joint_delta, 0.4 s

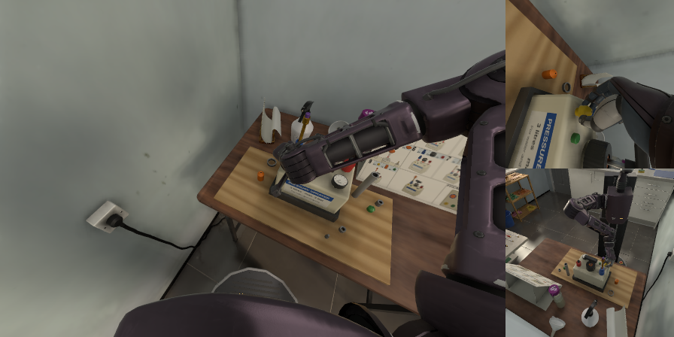R joints 112 24 -131 129 36 -69 77, 468 -61 177, 32 -40 -86, 79 61 1, 14, tips 12 25 104, 20 51 105, 5 52 104, -9 36 47, -18 35 43. Torso joints 640. Base. Camera 124 8 603, 59 8 -80, 12 -99 0

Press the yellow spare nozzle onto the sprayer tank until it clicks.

R496500498499496500501486t505532484i496480491m500486493r500499500l500500500 B500500500
